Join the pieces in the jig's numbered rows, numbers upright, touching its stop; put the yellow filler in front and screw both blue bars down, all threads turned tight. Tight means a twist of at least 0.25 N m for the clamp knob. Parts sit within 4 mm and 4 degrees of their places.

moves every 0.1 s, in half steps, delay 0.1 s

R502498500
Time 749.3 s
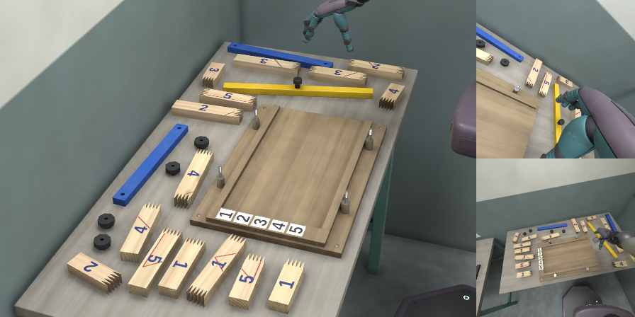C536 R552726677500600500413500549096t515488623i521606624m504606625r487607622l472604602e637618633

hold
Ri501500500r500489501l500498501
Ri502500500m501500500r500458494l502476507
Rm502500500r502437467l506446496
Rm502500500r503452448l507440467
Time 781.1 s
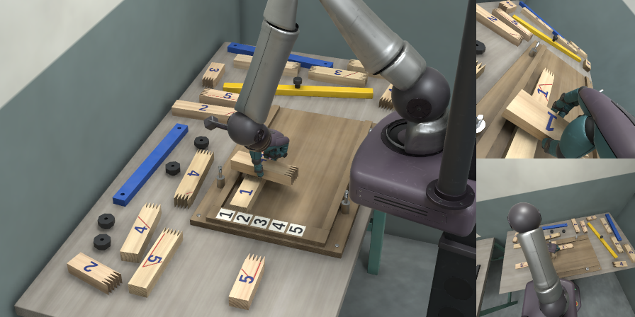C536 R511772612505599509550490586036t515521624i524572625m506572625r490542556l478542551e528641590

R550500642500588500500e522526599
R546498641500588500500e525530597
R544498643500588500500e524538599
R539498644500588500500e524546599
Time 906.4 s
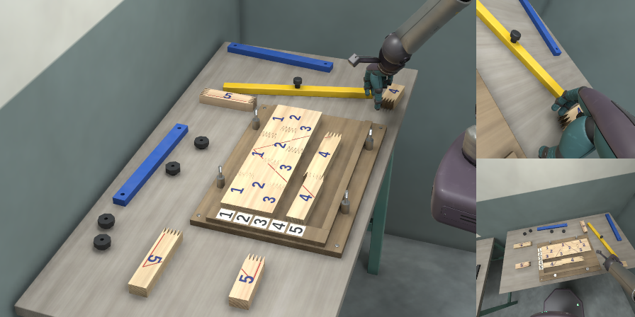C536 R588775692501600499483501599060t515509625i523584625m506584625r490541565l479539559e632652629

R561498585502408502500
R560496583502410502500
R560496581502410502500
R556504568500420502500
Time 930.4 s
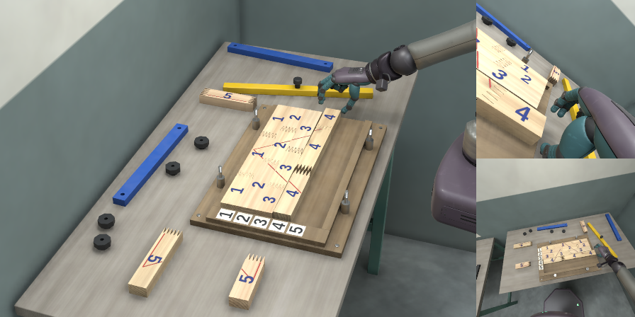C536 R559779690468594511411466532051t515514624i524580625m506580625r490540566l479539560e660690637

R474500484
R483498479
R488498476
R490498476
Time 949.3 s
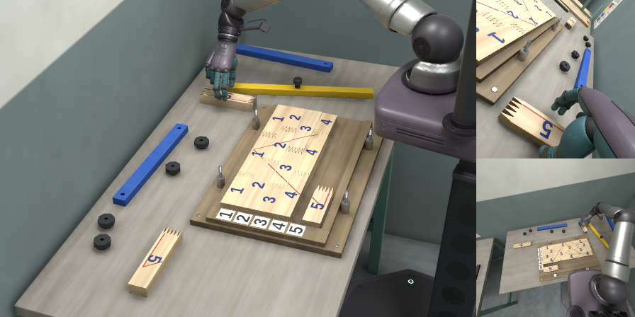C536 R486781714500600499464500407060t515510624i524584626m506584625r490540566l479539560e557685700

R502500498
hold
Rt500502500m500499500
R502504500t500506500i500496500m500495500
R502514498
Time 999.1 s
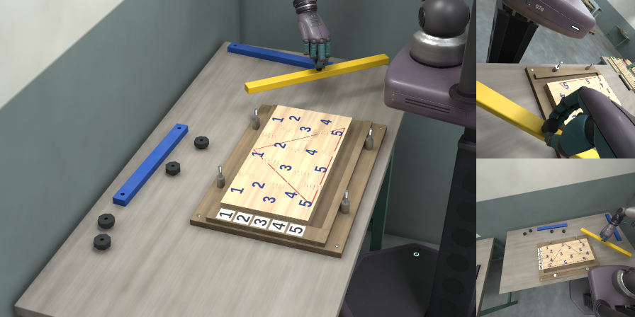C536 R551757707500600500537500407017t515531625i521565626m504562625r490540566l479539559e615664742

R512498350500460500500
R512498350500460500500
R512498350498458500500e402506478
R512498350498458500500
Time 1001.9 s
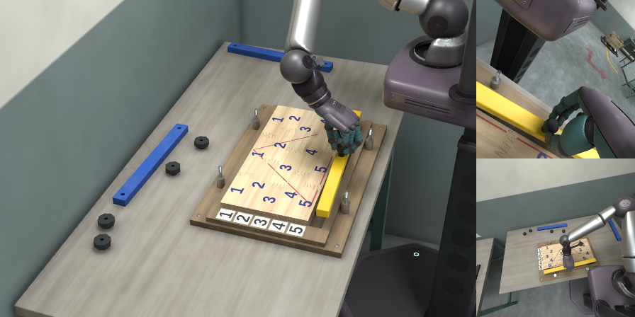C536 R557766620500600500594500466017t514531625i521565626m504562626r490540566l479539559e546674702

hold
R502502500502504498500
R502506498503506496500
R502514498503508494500
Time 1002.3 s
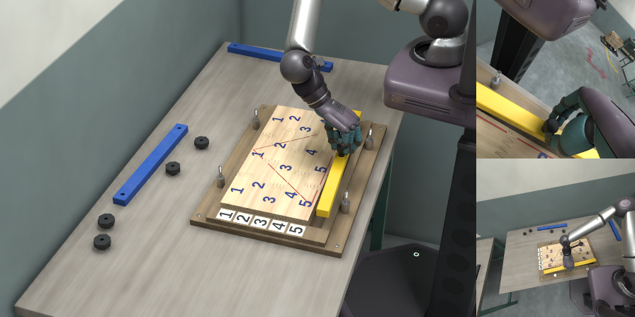C536 R557766620500600500594500465017t514531625i521565626m504562626r490540566l479539559e546674702

R502518498501508496500
R498518502
R493514505
R491512507500500500500
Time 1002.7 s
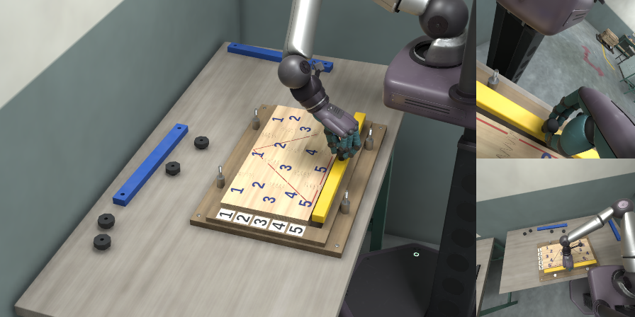C536 R556769620503600501592498462017t514531625i521565626m504562626r490540566l479539559e545676702

R491512505
R495516503
R500522500
R504524501
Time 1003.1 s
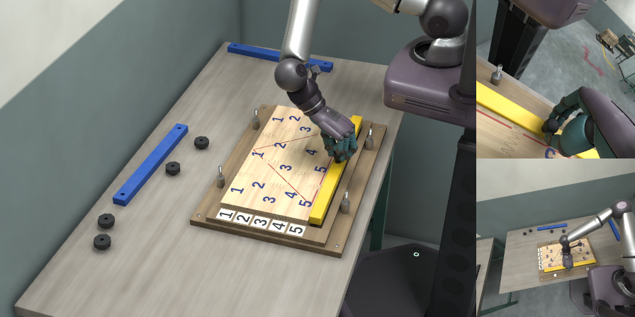C536 R555772621503600501592498462017t514531625i521565626m504562626r490540566l479539559e545678702

R506522499
R506514499
hold
hold
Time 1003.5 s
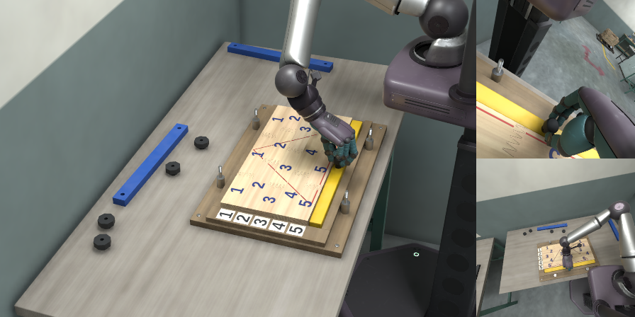C536 R555775620503600501592498462017t514531625i521565626m504562626r490540566l479539559e544680701

hold
Rt500501500i500489497m500499500
Ri500496499m500499500
R502496500t500499500i500501500m500501500
Rt500499499i499505500m500504500
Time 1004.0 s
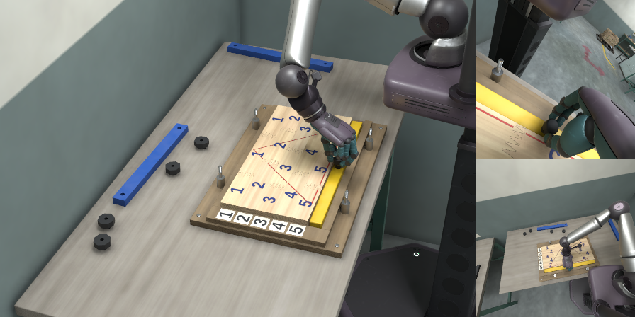C536 R555775620503600501592498462019t514528625i521564626m504561626r490540566l479539559e544680701

Rt500497499i499506500m500506500
R502496500t501487500i500513499m500514500
R504482503t501489500i502509499m501512500
R503466505i503505499m502508500
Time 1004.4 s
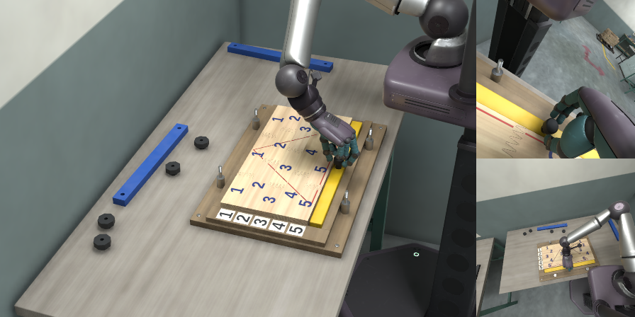C536 R555775620503600501592498462032t514524625i520573626m504569626r490540566l479539559e544680701

R502452514500504500500i502500500
R497448532500510500500i501499500
R489460565500520500500i501499500
R484478599500528500500
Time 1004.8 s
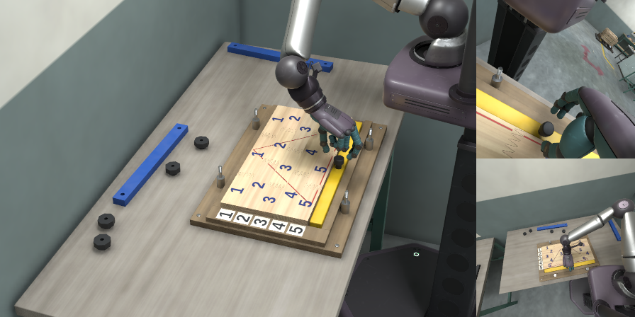C536 R555769622503600501592498460045t515517624i523577626m506577626r490540566l479539559e546676703

R482490625500536500500
R479498640500540502500e607482613
R478498646500542502500e615486606
R478500648500544502500e618488594
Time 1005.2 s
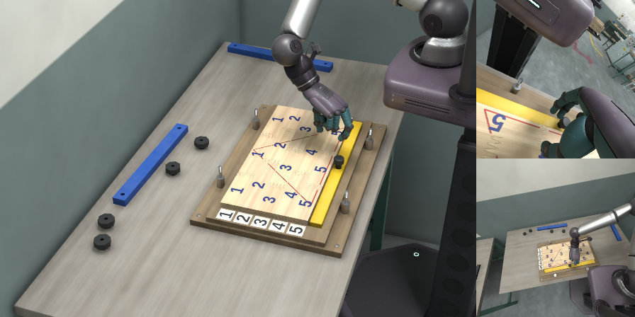C536 R552766639503600500583498444045t515516624i524577625m506577626r490540566l479539559e560671719

R478498648502544500500e617488580
R478498648502544500500
R478498646502542500500
R476500646502542500500
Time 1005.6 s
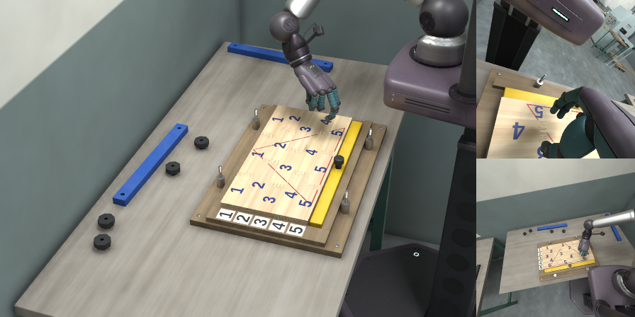C536 R547766663502600500567498426045t515516624i524577625m506577626r490540566l479539559e579669734

R476500646502542500500
R476500648502544502500
R478500648500544502500
R478498648500544502500
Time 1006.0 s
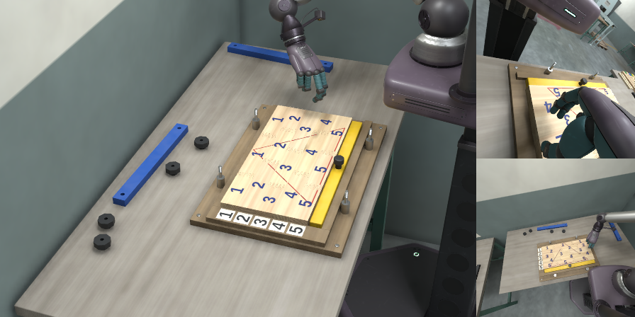C536 R543766687502600500547499412045t515516624i524577625m506577626r490540566l479539559e594669740

R476498646502542500500
R476498646502542500500
R476500646502542500500
R476500646502544500500e528532517
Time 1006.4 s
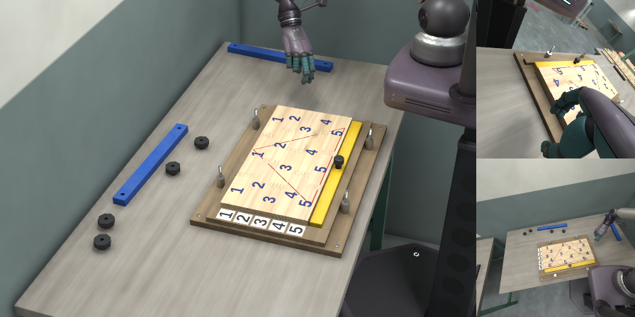C536 R539766711501600499525499403045t515516624i524577625m506577626r490540566l479539559e604671744

R476500646502544500500
R476498646502544500500
R476498646502542500500
R476498646502542500500
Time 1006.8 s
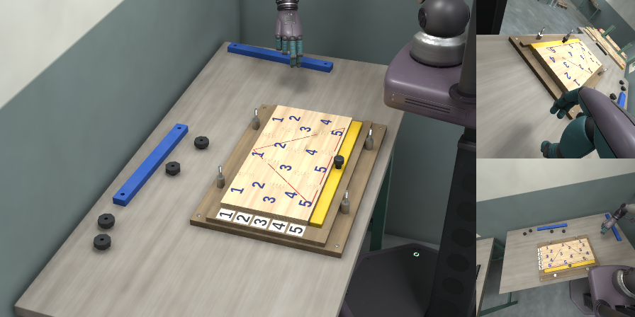C536 R535766735501600499500499400045t515516624i524577625m506577626r490540566l479539559e607676746

R477500644502542502500
R477502644502544502500
R478514638502542500500
R477532628502538500500
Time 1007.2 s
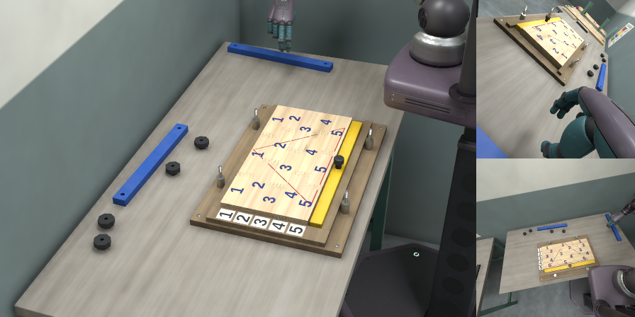C536 R531766759500600499477499403045t515516624i524577625m506577626r490540566l479539559e605683748

R481562602502530500500
R488584571504522501500
R494584538
R497570516
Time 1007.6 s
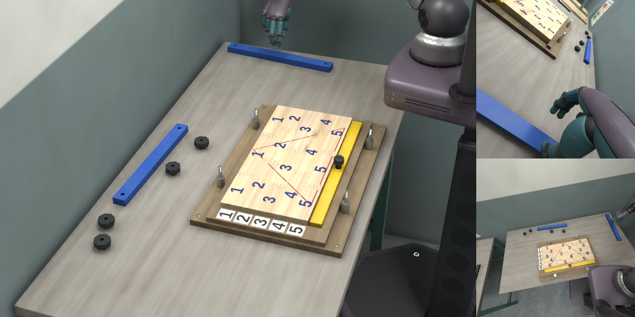C536 R527774777500600499459499409045t515516624i524577625m506577626r490540566l479539559e597696748

R499542504
hold
hold
R501500496500500500500
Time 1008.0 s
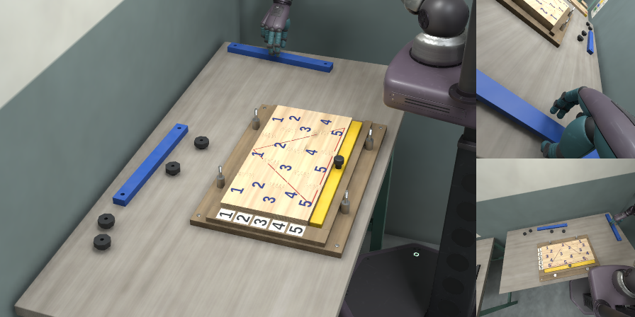C536 R527783780500600500457500410045t515516624i524577625m506577626r490540566l479539559e594702748

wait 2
R499506496
R499516496
R499524496
R499526496
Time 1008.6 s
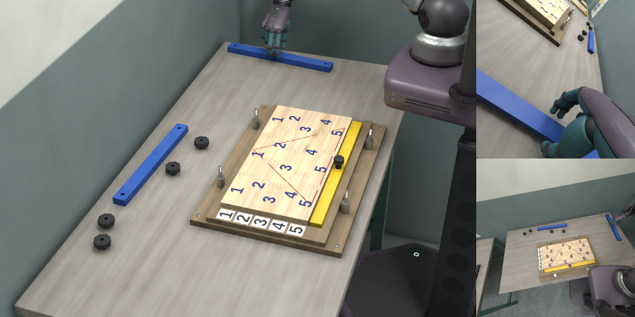C536 R527784780500600500457500410045t515516624i524577625m506577626r490540566l479539559e594703747

R500520498
R500510498
hold
hold
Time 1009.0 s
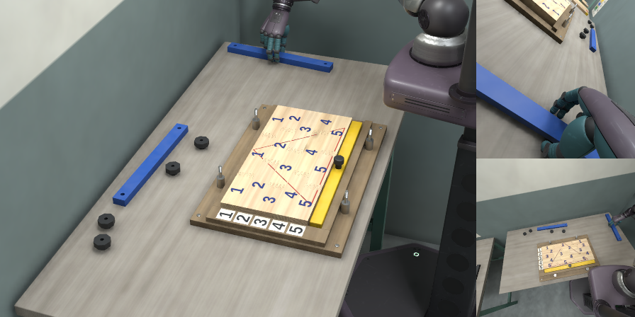C536 R526788779500600500457500410045t515516624i524577625m506577626r490540566l479539559e592706747

hold
hold
R501498496
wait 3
Rt501508500i497493500m498493500
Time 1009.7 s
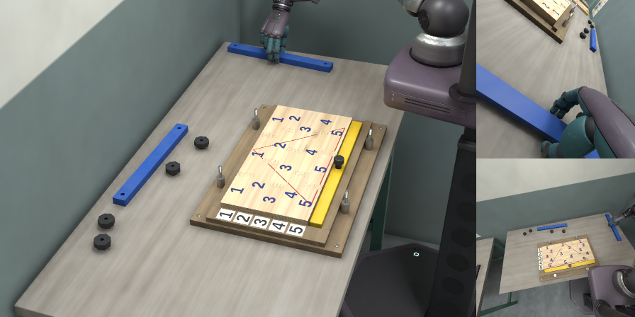C536 R526788779500600500457500410045t515516624i524577625m506577626r490540566l479539559e592706747

Rt501511500i497491500m498489499
Rt501509500i498491500
Ri500492500
Rt501508499i500490499m500493499
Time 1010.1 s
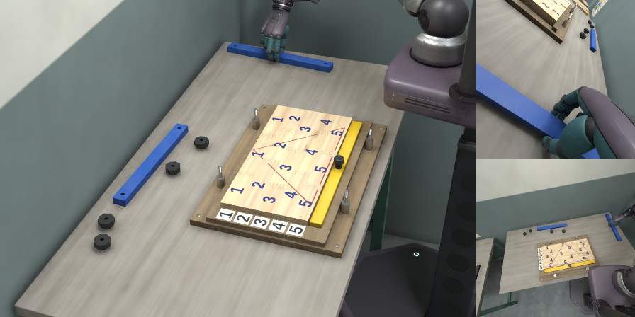C536 R526788779500600500457500410031t516523625i521569626m504569625r490540566l479539559e592706747

R500498498t501512499i500489499m500490499
Rt502516497i500489498m500489499
Rt502521496m500489498
Rt502524494m500490496
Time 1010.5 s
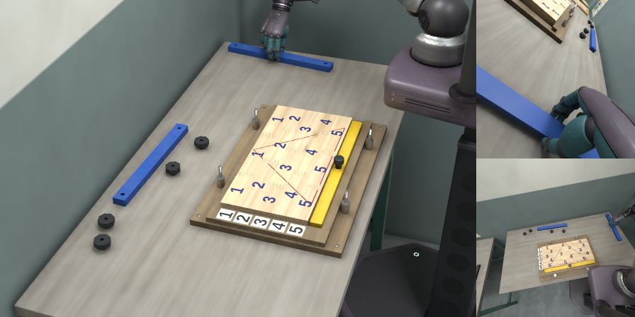C536 R526788779500600500457500410029t516522626i522566627m504566627r490540566l479539559e592705747

Rt502526493m500492496
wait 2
R503484496
R503462496
R502426498
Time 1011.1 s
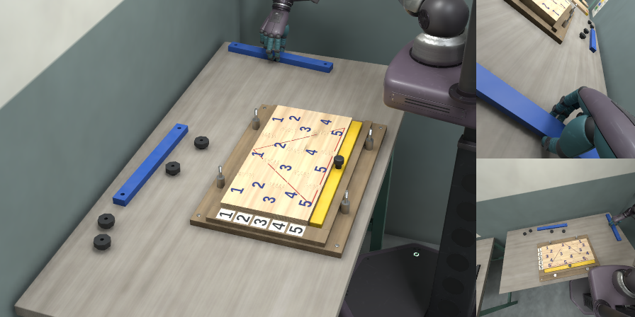C536 R526787779500600500457500410028t517524625i522567627m503567626r490540566l479539559e592705747

R500394498e521442505
R502368490e528424504
R502360478
R508374449500498500500
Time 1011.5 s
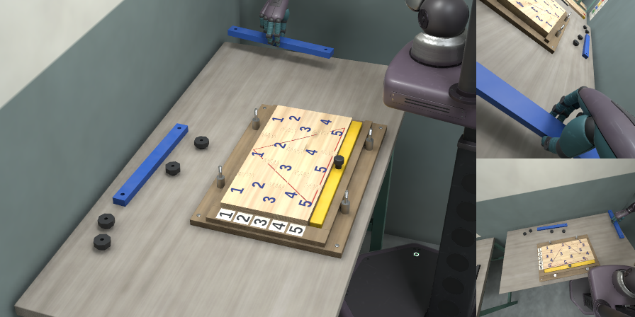C536 R526771779500600500457500410028t517524625i522567627m503567626r490540566l479539559e596697748

R511400417
R517436385500496500500
R518464365
R520486353498496500500
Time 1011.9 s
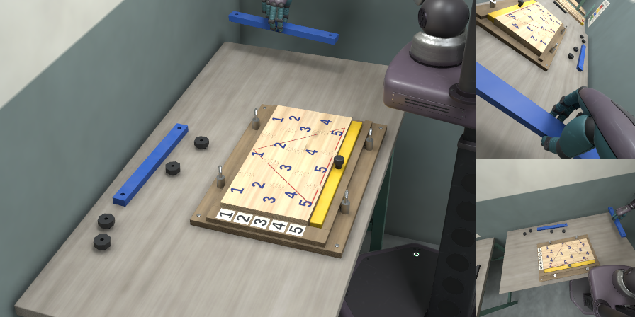C536 R528756766500600501458501409028t517524625i522567627m503567626r490540566l479539559e605680747

R522494350
R523498348498496500500
R520496349
R520498349500496500500e525456482
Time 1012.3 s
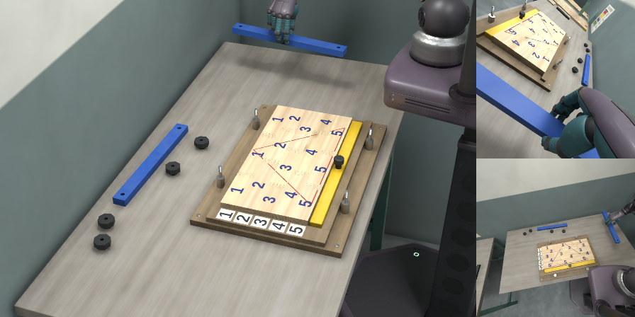C536 R531755742500600500460501409028t517524625i522568627m503567626r490540566l479539559e614669744

R520498349e519460481
R522498350500496500500e511462482
R522496350498496500500e502462478
R522496350498496502500e490462476
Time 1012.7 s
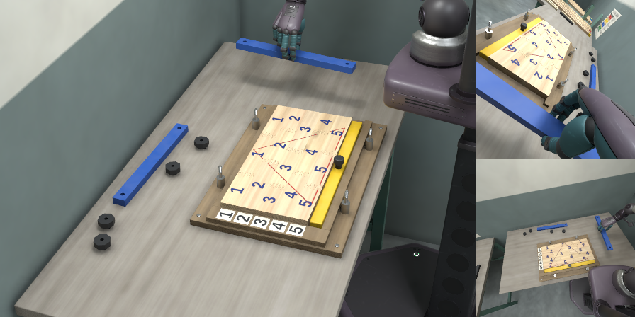C536 R534756718501600501461501408028t517524625i522568627m503567626r490540566l479539559e618661741

R520496349498496502500e482462475
R520496349e474464475
R520496349500496500500
R522496352
